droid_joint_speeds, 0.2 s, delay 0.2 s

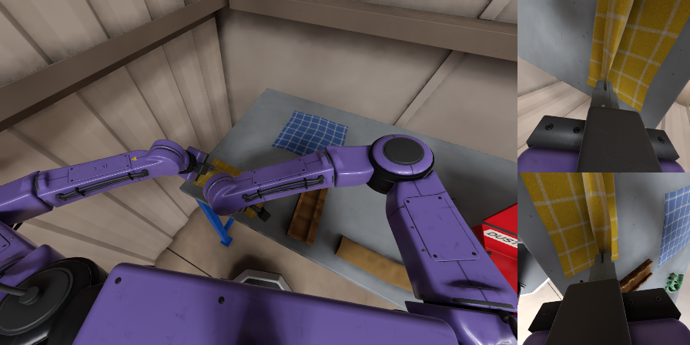R joints 94 -2 76 105 -75 -118 80, 397 72 64, 50 -20 -84, 78 -31 54, 2. L joints 75 81 91 132 -103 -64 -35, 473 244 61, 50 -20 -84, -78 31 -54, 2. Torso joints 746. Base. Head 9 56. Camera 120 11 600, 55 8 -83, 15 -99 0

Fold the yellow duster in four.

[-0.01, -0.18, -0.17, 0.00, -0.08, 0.02, 0.23, 1.00, -0.13, 0.16, -0.13, 0.09, -0.46, 0.32, 0.06, 1.00, 0.000, 0.000, 0.000, 0.00, 0.00, 0.00]
